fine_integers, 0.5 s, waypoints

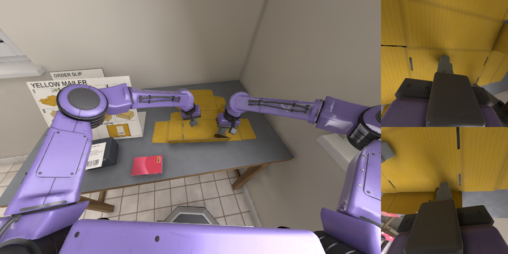R 510 -133 32, -2 20 -98, 9 -98 -20, 0. L 596 -8 17, 19 -27 -94, 1 -96 28, 0. Base. Camera 122 3 566, 62 2 -78, 4 -100 0
50970,-13307,3223,-29349,-1338,226,0,59553,-810,1703,28449,579,2717,0,0,0,0

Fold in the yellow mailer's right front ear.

57511,-9331,2891,-28992,-1212,-3052,22,60185,1726,3509,28697,506,2465,2312,-15,0,-4
